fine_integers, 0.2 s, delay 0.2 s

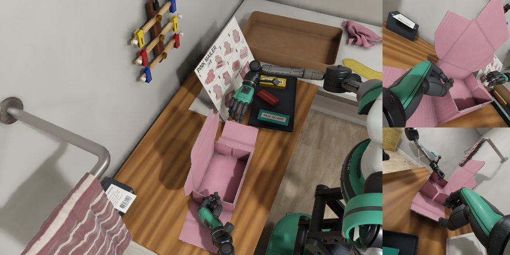R 509 -260 89, 3 47 -88, 7 88 47, 34, tips 15 22 125, 21 71 126, 4 72 125, -12 72 122, -28 74 109. L 490 116 64, 2 -97 -25, -100 -1 -4, 0, tips 29 -48 119, 18 -47 120, 6 -44 72, -9 -41 65, -21 -39 58. Base. Camera 323 652 1195, 26 -56 -79, -93 -38 -4
50865,-25979,8939,1114,30289,7608,3450,1510,2184,12452,2068,7112,12584,402,7156,12518,-1232,7201,12159,-2774,7415,10932,49037,11628,6424,13851,-14124,11223,0,2945,-4759,11883,1810,-4687,12045,649,-4398,7240,-950,-4054,6471,-2086,-3883,5828,0,0,0

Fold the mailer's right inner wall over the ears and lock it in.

50227,-28115,7568,603,29886,9494,3422,1523,2180,12448,2066,7071,12537,401,7092,12488,-1235,7194,12163,-2765,7399,10932,48978,11533,4783,13823,-14002,11095,708,1528,-3098,12378,1520,-6235,12539,651,-4402,7168,-957,-4064,6439,-2057,-3881,5824,-3,27,7
